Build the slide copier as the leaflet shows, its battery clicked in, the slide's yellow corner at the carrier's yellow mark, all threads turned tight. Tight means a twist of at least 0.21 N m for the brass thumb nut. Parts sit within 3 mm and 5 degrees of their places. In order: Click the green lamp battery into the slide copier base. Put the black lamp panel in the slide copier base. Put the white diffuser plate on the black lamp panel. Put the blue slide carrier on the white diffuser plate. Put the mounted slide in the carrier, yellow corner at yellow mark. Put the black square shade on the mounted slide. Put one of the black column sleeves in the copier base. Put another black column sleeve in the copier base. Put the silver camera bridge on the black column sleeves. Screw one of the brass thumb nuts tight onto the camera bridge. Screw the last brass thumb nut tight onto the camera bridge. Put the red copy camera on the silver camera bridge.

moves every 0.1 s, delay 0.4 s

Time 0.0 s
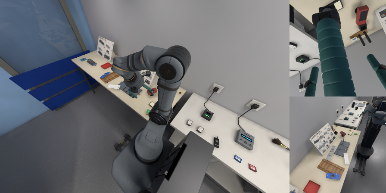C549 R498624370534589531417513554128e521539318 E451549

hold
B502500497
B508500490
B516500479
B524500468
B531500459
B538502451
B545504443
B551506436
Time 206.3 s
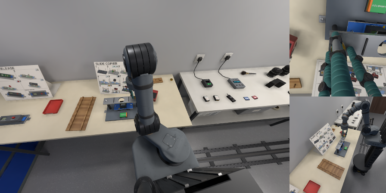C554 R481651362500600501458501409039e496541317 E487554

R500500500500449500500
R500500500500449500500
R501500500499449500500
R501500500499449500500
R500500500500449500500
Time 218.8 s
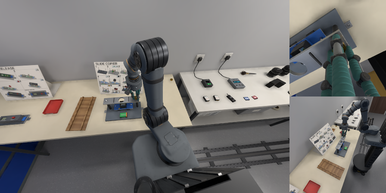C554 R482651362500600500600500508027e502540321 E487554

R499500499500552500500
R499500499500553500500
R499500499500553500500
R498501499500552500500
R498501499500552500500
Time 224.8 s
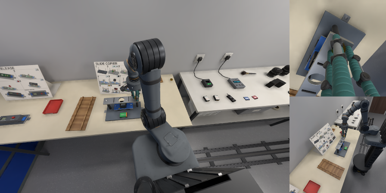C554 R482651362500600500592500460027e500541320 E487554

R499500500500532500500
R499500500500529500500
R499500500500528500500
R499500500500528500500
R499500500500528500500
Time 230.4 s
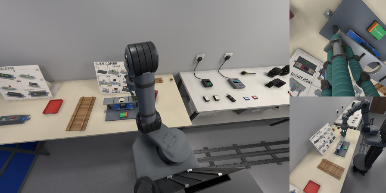C554 R482652362499600501492500400027e496541317 E487554

R499500500500521500500
R500500500500521500500
R500500499500519500500
R500500499499513501500
hold
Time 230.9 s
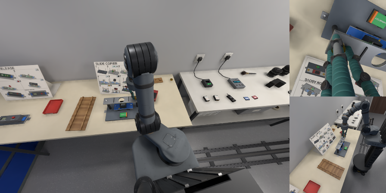C554 R481652362499600501460500408028e495541317 E487554

hold
R499500499500501500517
hold
hold
hold
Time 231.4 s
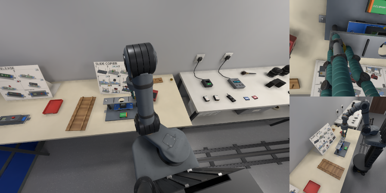C554 R482652362499600500442500418027e495542317 E487554

hold
hold
hold
hold
hold
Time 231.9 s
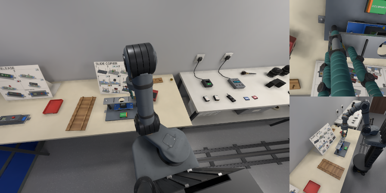C554 R481651362499600500442500419044e495541317 E487554

hold
R501501500
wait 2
R500491500
R502482501500500500506
R510479508502498500500
R519483518504495501500
R531495528506491502500
R540507536508489502500
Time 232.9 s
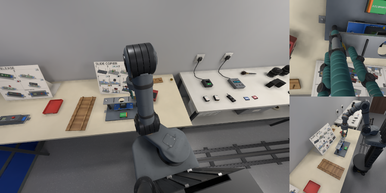C554 R482649362499600501442500419044e496541314 E487554

R543512539509488501500
R543513539510488501500
R543513538510488501500
R543513538511488500500
R543514539511488499500
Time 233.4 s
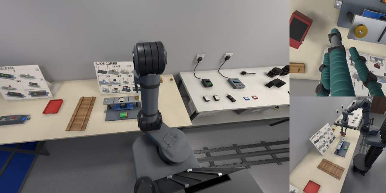C554 R497646376496599511454508412050e506540319 E487554

R543514539511488499500
R542514540512488499500
R543514539512489499500
R543513539512489499500
R543512540512489498500
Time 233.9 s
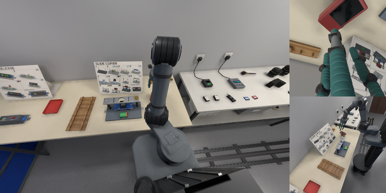C554 R521653397492596528476525406050e522544335 E487554

R542512540512489497500
R542513540512490497500
R543513540513490497500
R543512539513490497500
R538510535511492496500
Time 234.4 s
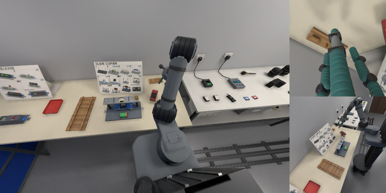C554 R546661418487589544497544410050e543553350 E487554

R531509530510493496500
R521506522508495498500
R514504514505497499500
R506502507503499499500
R501500503
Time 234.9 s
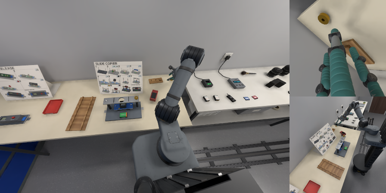C554 R568669438484580558516560421050e560569360 E487554

hold
hold
R501509504
R501517508
R500521510
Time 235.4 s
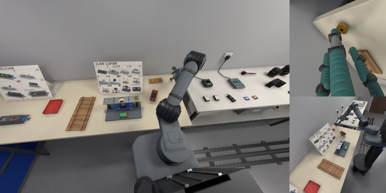C554 R574670443483577562521564426050e564572362 E487554

R500519509
R500514507
R500509505
R500506503
R499504502
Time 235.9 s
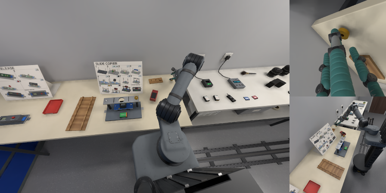C554 R574678446482577562520564426050e565580365 E487554

R499502501
hold
hold
R500500501500500500475
hold
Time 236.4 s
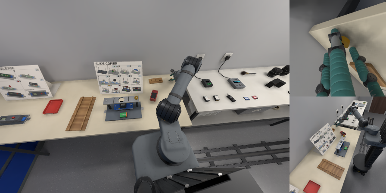C554 R574682448483577562521564426050e565583367 E487554

hold
hold
hold
hold
hold
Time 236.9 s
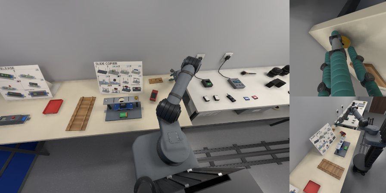C554 R574682449483577562520564426035e565583367 E487554

hold
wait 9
R500490500
R499479499500499500500
R493466496499498499500
R487458492499497499500
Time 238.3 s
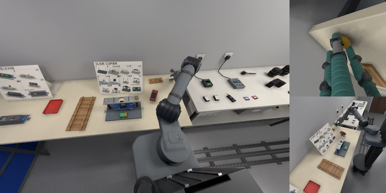C554 R574682449483577562520564426033e565583367 E487554

R475456486497494498500
R465459480496491498500
R457466475496488498500
R453473473496487498500
R450479472496487498500
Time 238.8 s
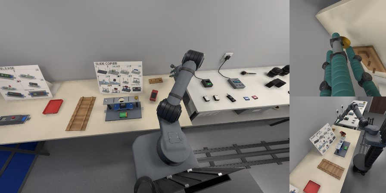C554 R568663445482578560525563427033e559568361 E487554

R448483470495486498500
R447487470495485498500
R447490470496485499500
R447492469497486499500
R446493469497485500500
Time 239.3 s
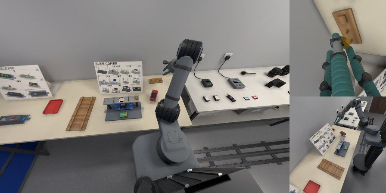C554 R543648431473582550545557431033e544552350 E487554

R446494469497485500500
R447495469497485500500
R447496469497485501500
R446496469498485501500
R447495469499485501500
